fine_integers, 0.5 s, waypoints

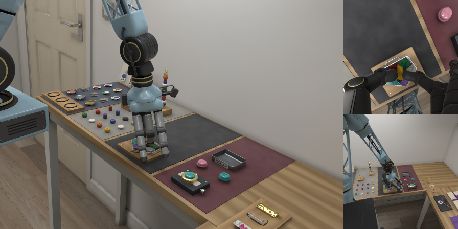R 389 -307 40, 10 -11 -99, -63 -77 2, 8, tips 0 -18 158, 30 116 164, 0 13 160, -30 118 163. Base. Camera -342 -931 539, 74 55 -39, 63 -77 9
38876,-30735,4013,28843,-10242,2068,844,0,-1839,15765,3034,11566,16431,0,1335,16037,-3034,11803,16288,0,0,0

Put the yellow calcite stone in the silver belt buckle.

37464,-30406,3453,24830,-18862,107,622,0,-1775,15782,3034,11558,16439,0,1200,15865,-3034,11991,16166,-19,-1,-9
